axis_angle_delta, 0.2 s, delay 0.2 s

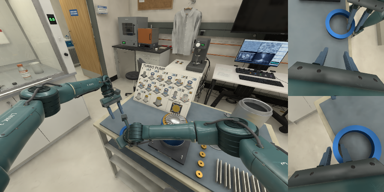R 437 197 30, 33 48 -81, 82 -58 0, 30. L 554 269 87, -26 -38 -89, -82 57 0, 50. Base. Head 11 34. Camera 116 18 548, 81 16 -57, 20 -98 0

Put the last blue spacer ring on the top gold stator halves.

right position: -0.1 -4.0 4.3; rotation: -0.90 0.44 0.01 2.9; gripper: 5.0
left position: -1.0 -1.4 -1.1
